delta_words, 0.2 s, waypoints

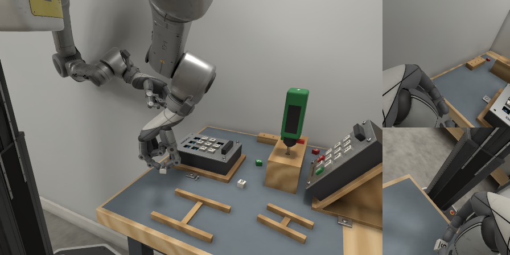R -65 313 539, 17 99 -3, -96 17 20, 2, tips 17 37 122, 19 63 124, 7 47 74, -11 43 66. L -95 250 819, 32 69 -65, -85 -9 -52, 3, tips 17 -36 122, 18 -65 124, 7 -47 81, -11 -44 71. Base. Camera 1230, 0 36 93, 100 -1 0

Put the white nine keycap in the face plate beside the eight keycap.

R right 16 up 24 away 16 tipaway 1 cw 28 tipright 2 close 2t501506498i500496498m500500496r500501497 L near 1 tipaway 0 open 1t500501500i500500500m500500500r500500501 B501499500
